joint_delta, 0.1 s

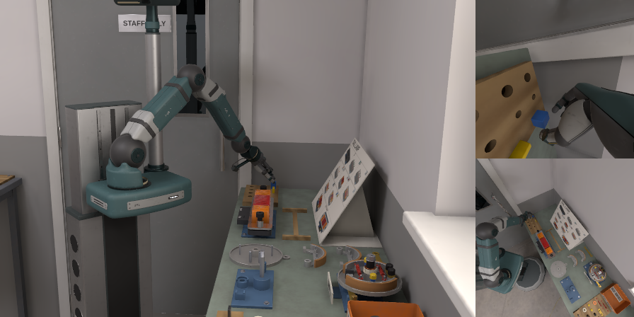R joints -95 43 100 -16 -55, 26 669 41, 46 46 -76, -71 70 0, 24, tips 15 20 125, 15 74 125, 6 43 74. Torso joints 644. Base. Camera 1561 -792 627, -75 62 -23, 64 77 1

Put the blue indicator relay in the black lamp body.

R500517497485500499t500500500i501500500m500500500 B500500500
